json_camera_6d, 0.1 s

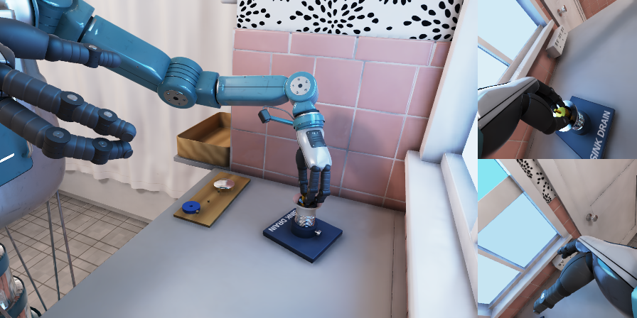R -110 -58 284, 83 13 55, 31 70 -64, 96, tips 15 -12 123, 21 106 124, 4 106 125. L 147 75 691, -3 90 43, -30 -42 86, 17, tips 15 -30 124, 24 -61 125, 6 -62 125. Base. Camera 469, 3 -90 -43
{"right": {"position": [-0.110, -0.058, 0.284], "rotation": [0.466, -0.703, -0.537, 0.313, 0.699, -0.643], "gripper": 0.096, "thumb": [0.015, -0.012, 0.123], "index": [0.021, 0.106, 0.124], "middle": [0.004, 0.106, 0.125]}, "left": {"position": [0.147, 0.075, 0.691], "rotation": [-0.954, 0.101, -0.283, -0.299, -0.416, 0.859], "gripper": 0.017, "thumb": [0.015, -0.030, 0.124], "index": [0.024, -0.061, 0.125], "middle": [0.006, -0.062, 0.125]}, "base": [0.000, 0.000, 0.000]}

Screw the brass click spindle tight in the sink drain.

{"right": {"position": [-0.110, -0.058, 0.284], "rotation": [0.466, -0.703, -0.537, 0.313, 0.699, -0.643], "gripper": 0.096, "thumb": [0.015, -0.012, 0.123], "index": [0.021, 0.106, 0.124], "middle": [0.004, 0.106, 0.125]}, "left": {"position": [0.148, 0.073, 0.690], "rotation": [-0.913, 0.148, -0.379, -0.406, -0.402, 0.821], "gripper": 0.004, "thumb": [0.016, -0.029, 0.124], "index": [0.024, -0.061, 0.125], "middle": [0.006, -0.062, 0.125]}, "base": [0.000, 0.000, 0.000]}
